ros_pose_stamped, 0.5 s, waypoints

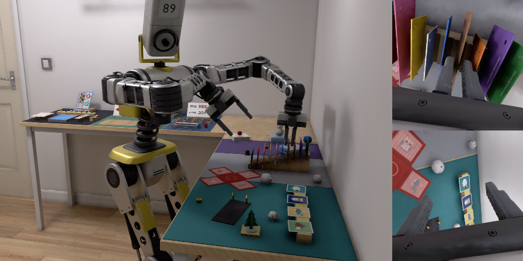R 364 69 222, 58 37 -73, 61 39 69, 82. L 439 326 111, -4 -2 -100, 89 45 -5, 14. Base. Camera 1053 -1014 512, -62 75 -24, 77 63 0
right_pose: {position: {x: 0.3640, y: 0.0692, z: 0.2223}, orientation: {x: 0.447, y: 0.815, z: 0.324, w: 0.178}}
right_gripper: {position: 0.0820}
left_pose: {position: {x: 0.4388, y: 0.3263, z: 0.1115}, orientation: {x: -0.526, y: -0.850, z: 0.020, w: 0.013}}
left_gripper: {position: 0.0141}
base: {forward: 0.0000, left: 0.0000, turn_left: 0.000}

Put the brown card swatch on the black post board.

right_pose: {position: {x: 0.3639, y: 0.0691, z: 0.2218}, orientation: {x: 0.447, y: 0.815, z: 0.324, w: 0.178}}
left_pose: {position: {x: 0.4398, y: 0.3266, z: 0.1192}, orientation: {x: -0.522, y: -0.853, z: 0.020, w: 0.013}}
left_gripper: {position: 0.0001}
base: {forward: 0.0001, left: 0.0001, turn_left: 0.000}
